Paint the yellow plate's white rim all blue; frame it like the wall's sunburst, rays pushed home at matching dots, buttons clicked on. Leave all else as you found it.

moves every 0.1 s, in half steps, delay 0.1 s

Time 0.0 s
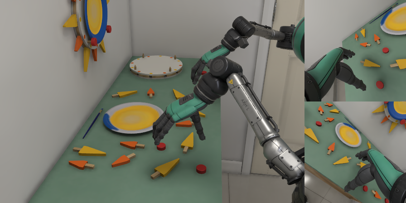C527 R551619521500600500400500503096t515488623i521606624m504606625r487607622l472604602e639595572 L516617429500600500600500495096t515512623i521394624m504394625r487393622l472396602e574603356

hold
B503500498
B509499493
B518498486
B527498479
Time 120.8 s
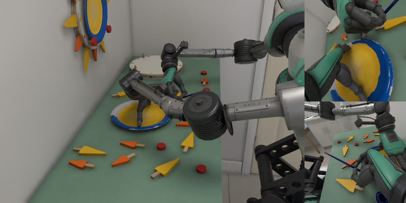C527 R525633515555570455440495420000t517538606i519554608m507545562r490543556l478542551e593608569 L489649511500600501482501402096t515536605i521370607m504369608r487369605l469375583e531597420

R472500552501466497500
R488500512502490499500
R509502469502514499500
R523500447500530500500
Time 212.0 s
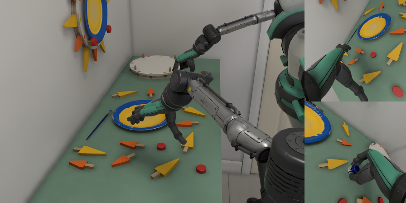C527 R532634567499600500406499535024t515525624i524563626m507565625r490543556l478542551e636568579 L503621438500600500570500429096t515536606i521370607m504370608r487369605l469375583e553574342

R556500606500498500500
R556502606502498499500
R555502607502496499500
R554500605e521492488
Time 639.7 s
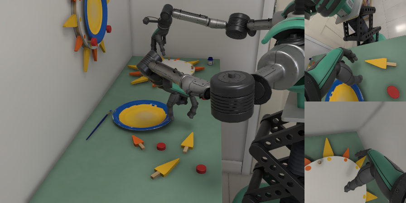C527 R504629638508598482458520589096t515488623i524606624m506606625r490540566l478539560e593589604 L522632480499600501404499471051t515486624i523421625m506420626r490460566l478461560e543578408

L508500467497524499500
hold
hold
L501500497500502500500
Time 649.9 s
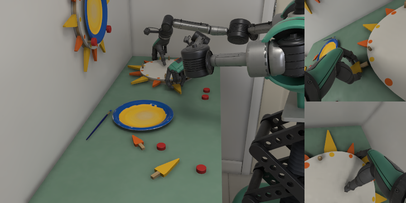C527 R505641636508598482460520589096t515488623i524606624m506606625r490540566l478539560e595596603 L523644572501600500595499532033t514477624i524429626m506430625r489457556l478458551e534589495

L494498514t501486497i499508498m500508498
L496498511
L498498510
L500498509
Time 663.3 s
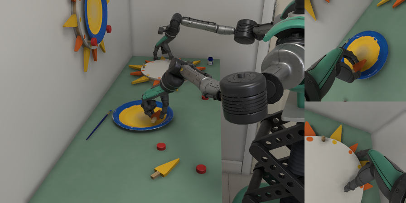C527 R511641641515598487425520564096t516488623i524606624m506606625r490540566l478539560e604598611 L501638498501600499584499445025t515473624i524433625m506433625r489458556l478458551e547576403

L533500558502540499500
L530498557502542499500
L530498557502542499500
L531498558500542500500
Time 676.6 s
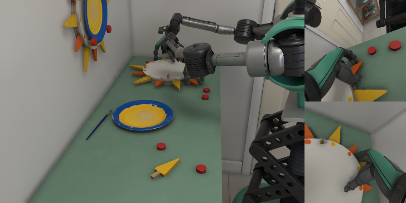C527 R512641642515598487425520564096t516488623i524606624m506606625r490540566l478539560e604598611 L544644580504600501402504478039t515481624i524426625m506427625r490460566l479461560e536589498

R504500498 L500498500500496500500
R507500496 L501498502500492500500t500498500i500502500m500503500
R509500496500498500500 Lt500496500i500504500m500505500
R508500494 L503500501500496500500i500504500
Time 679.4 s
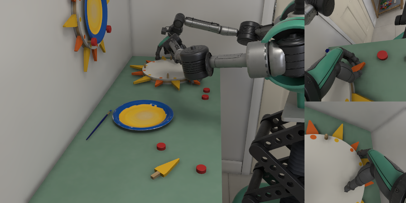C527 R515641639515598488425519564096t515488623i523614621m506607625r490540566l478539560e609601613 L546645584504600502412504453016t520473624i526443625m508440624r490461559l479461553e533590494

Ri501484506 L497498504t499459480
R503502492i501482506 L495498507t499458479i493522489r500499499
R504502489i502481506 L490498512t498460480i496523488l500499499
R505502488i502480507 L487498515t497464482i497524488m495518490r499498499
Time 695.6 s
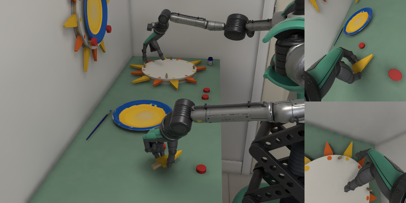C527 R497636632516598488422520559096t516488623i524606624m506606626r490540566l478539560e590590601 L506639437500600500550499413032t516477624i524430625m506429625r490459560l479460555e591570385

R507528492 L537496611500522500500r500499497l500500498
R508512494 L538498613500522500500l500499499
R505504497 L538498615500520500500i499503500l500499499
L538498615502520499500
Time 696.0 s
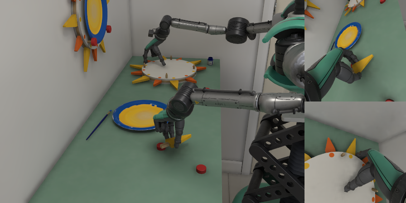C527 R499641631516598488422520559096t516488623i524606624m506606626r490540566l478539560e592594601 L514639459500600498536498407033t515478625i524430625m507429625r491459557l479460552e585570386

L538500613502522499500t501492498r499499499l500499499
L538498613503522501500
L538498613500522500500
L538498613500520500500
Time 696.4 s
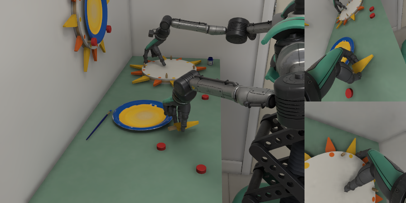C527 R499641631516598488422520559096t516488623i524606624m506606626r490540566l478539560e592594601 L521638482500600499522499402033t515477624i524430626m507429625r490458556l478459551e571571389

L538498613500520500500
L538498613503522501500
L539498612503522501500e409524569
L539498612502522499500t501490499i500505499m499505499r500499500e409516582
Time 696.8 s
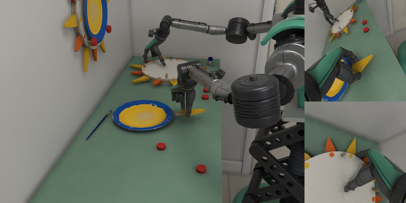C527 R499641631516598488422520559096t516488623i524606624m506606626r490540566l478539560e592594601 L529638505500600499507498400033t515477624i524430626m507429625r490458556l478459551e553576399

L537496611500520500500t501489498m499506498e413514591
L537498611500520500500t501488498r500499499
L538498613503520501500
L538498613503522501500
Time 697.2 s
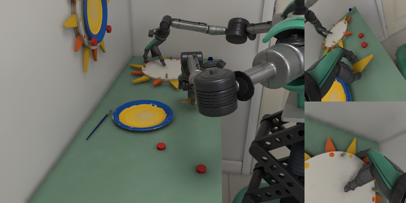C527 R499641631516598488422520559096t516488623i524606624m506606626r490540566l478539560e592594602 L536638527500600498493498400032t515477624i524430626m506429625r490457556l478459551e535580417

L539496612503522501500i499506498
L539498612502522499500e463508620
L538498613502520499500
L538498613501520502500
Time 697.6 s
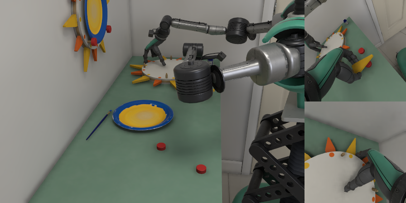C527 R499641631516598488422520559096t516488623i524606624m506606626r490540566l478539560e592594601 L544638550500600498477498403032t515477624i524431625m506429625r490457556l478459551e525583441

L538498613501522502500
L538498613502522499500i499503500
L537498611502520499500e513506618
L537498611503520501500e524502617
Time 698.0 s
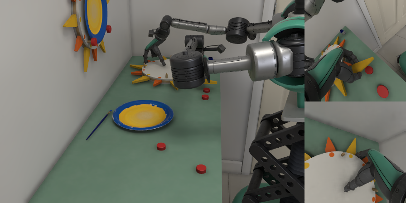C527 R499641631516598488422520559096t516488623i524606624m506606626r490540566l478539560e592594601 L552638572500600498463498407031t516476624i523432625m506429625r490457556l478459551e524585466

L537498611503522501500e535504617
L531502605503520501500
L524510595502518499500
L508522567503512501500
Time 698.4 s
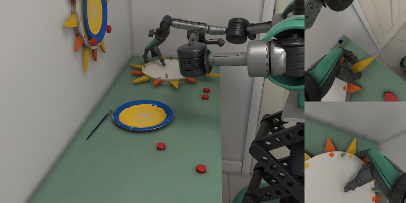C527 R499641631516598488422520559096t516488623i524606624m506606626r490540566l478539560e592594602 L559638594499600498450498413030t516476624i523432625m506429625r490457556l478459551e530586490

L493534537
L486530513
L490514503t499491498i500503499
L496502500500500500500t499494499i500502500m501505499
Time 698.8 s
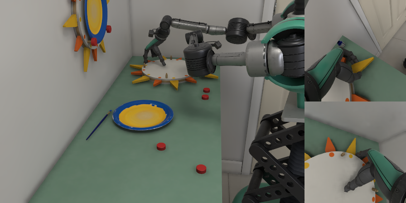C527 R499641631516598488422520559096t516488623i524606624m506606626r490540566l478539560e592594602 L559643601499600499447499415031t516476624i523432625m506429625r490457556l478459551e537590499

Lt498493498i500502499
Lt498491498i500503499m500506498
Lt498490498m500507498
hold
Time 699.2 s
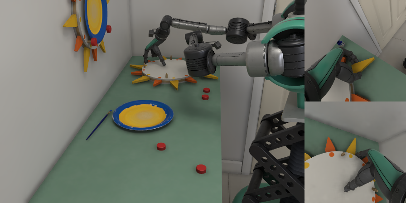C527 R499641631516598488422520559096t516488623i524606624m506606626r490540566l478539560e592594602 L559643601499600499447499415031t516476624i524432625m506429625r490457556l478459551e537590499

R498500501
hold
hold
hold
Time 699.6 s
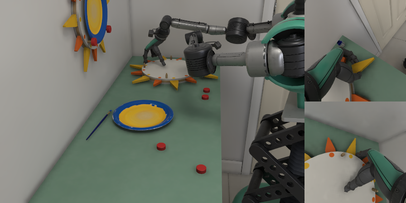C527 R498641631516598488422520559096t516488623i524606624m506606626r490540566l478539560e592594601 L559643601499600499447499415031t516476624i524432625m507429625r490457556l478459551e537590499

hold
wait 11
L500500500500492500500t499488497m499508497
L502500499501486497500t499487497i500504499m499509497
L502500499501480497500t499489498i500503500m499508498
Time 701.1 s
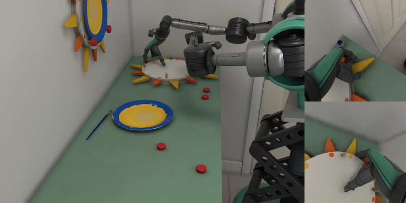C527 R498641631516598488422520559096t516488623i524606624m506606626r490540566l478539560e592594601 L559643601500600499450499414030t515476624i524432625m507429625r490457556l478459551e537590499

L504502498500478496500t500492498i500502500m499507498
L504502500499480498500e495488494
L504500500499486498500m500507498
L501498502
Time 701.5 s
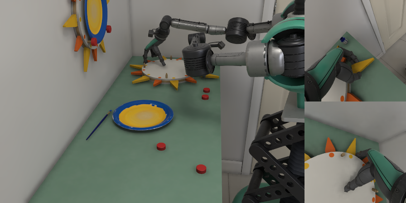C527 R498641631516598488422520559096t516488623i524606624m506606626r490540566l478539560e592594601 L560644601502600499462500408031t515476624i524432625m506429625r490457556l478459551e535589497

L496500502
L495500503
L494500501
L492498502
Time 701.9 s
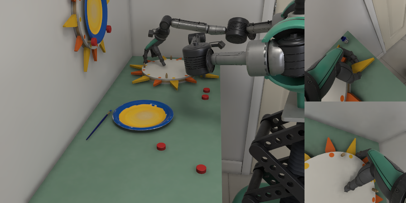C527 R498641631516598488422520559096t516488623i524606624m506606626r490540566l478539560e592594601 L559644602502600499463500407031t516476624i524432625m506429625r490457556l478459551e535588498

L490498503500498500500
L490500503t499489498i499503499m499508498
Lt498488497i499504499m499509497
Lt498487497i499505499
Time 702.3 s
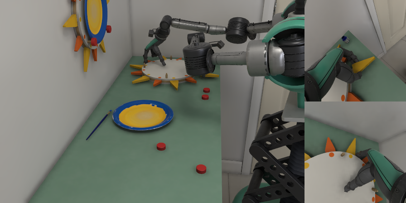C527 R499641631516598488422520559096t516488623i524606624m506606626r490540566l478539560e592594601 L558644602503600499464500407031t517476624i524431625m506429625r490457556l478459551e536588498

hold
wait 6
Lt497487497m500509497
hold
hold
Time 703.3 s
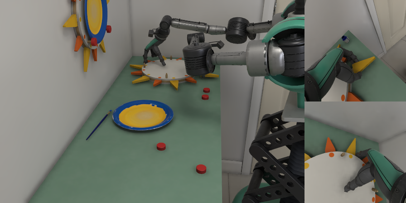C527 R499641631516598488422520559096t516488623i524606624m506606626r490540566l478539560e592594601 L558644602503600499464500407031t517476624i524431625m506429625r490457556l478459551e536588498

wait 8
Lt496487497
hold
hold
hold
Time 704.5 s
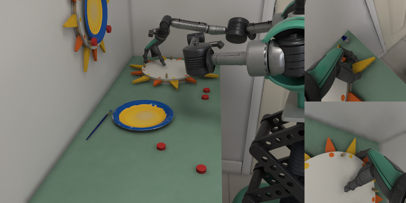C527 R499641631516598488422520559096t516488623i524606624m506606626r490540566l478539560e592594601 L558644602503600499464500407031t516477624i524432625m506429625r490457556l478459551e536588498

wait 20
L502500499
L505500497
hold
R500498500 L501502497t498491498i500501500m500507498
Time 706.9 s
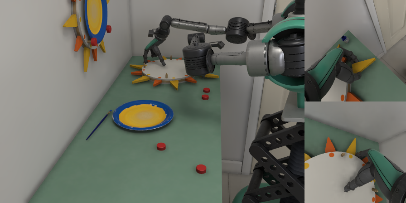C527 R498641631516598488422520559096t516488623i524606624m506606626r490540566l478539560e592594601 L559644602502600499464500407031t514477624i524432625m506429625r490457556l478459551e535588497

L497500499t500491498
L494500501
L493498504
L490500503
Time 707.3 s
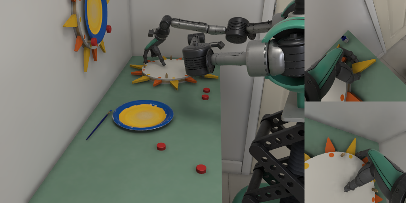C527 R498641631516598488422520559096t516488623i524606624m506606626r490540566l478539560e592594601 L558644602502600499464500407032t513477624i524432625m506428625r490457556l478459551e535589497

Lt500489498i499503499m500508497
Lt499487497i499504499m500509497
Li499505499
hold
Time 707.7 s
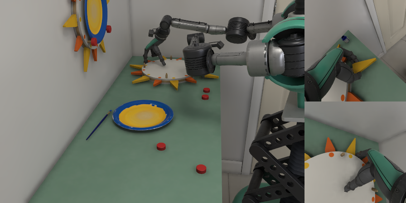C527 R499641631516598488422520559096t516488623i524606624m506606626r490540566l478539560e592594601 L558644602503600499464500407032t515476624i524431625m507428625r490457556l478459551e536589498

L494500501m499510497
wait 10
Lt500487497
hold
hold
hold
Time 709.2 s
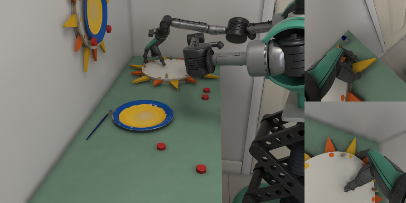C527 R499641631516598488422520559096t516488623i524606624m506606626r490540566l478539560e592594601 L558644602503600499464500407032t516476624i524431625m507428625r490457556l478459551e536589498

hold
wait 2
L499502498502500504500
L505506497503500505500t499490498i499504499m499507498
Lt500497500i500501500m500503500
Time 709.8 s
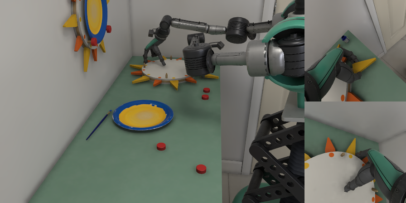C527 R498641631516598488422520559096t516488623i524606624m506606626r490540566l478539560e592594601 L558645602501600499463500407031t516476624i524431625m507429625r490457556l478459551e536589498

Lt500501500i500499500m500499500
Lt501501500i500498500m501498500
Lt501501500i500497500m500498500
Lt500502500i500497500m500497500
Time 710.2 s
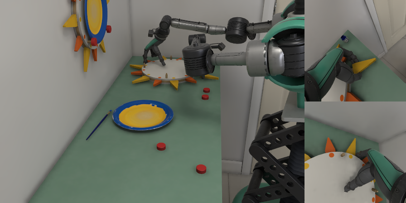C527 R498641631516598488422520559096t516488623i524606624m506606626r490540566l478539560e592594601 L558645602500600500464500407035t516478624i524430626m507427625r490457556l478459551e535589497

Lt500505500i500493500m500495500r500501501l500501501
Lt499507500i500492500m500493500r500501502l501502503
Li500493500m499496500r500502506l500502505
Lr500501504l500501504
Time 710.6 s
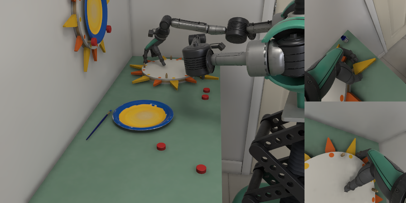C527 R498641631516598488422520559096t516488623i524606624m506606626r490540566l478539560e592594601 L559645602500600500464500407047t515484624i524422626m507421626r490458557l479460553e535589497

Lr500503504
Lt500501500r500502503l501500502
Lr500501503
Lr500500502
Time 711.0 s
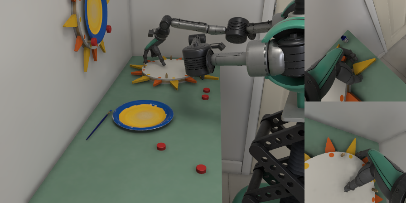C527 R498641631516598488422520559096t516488623i524606624m506606626r490540566l478539560e592594601 L559645602500600500464500407051t515486624i524420626m506420626r490461563l478461557e535589497

Lr500500502l500500502
Lr500500502
Ll500500502
Lr500499501
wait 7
L500500500500510500500
L500500500500520500500
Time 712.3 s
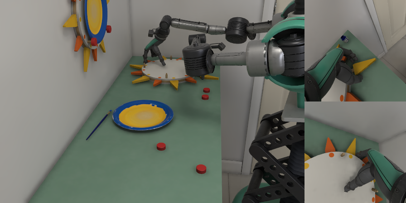C527 R498641631516598488422520559096t516488623i524606624m506606626r490540566l478539560e592594601 L559645602500600500463500407051t515486624i524420626m506420626r490460566l478461559e535589497

L500500500498528501500
L500500500499530503500
L499504498501524502500
L499508498500516500500
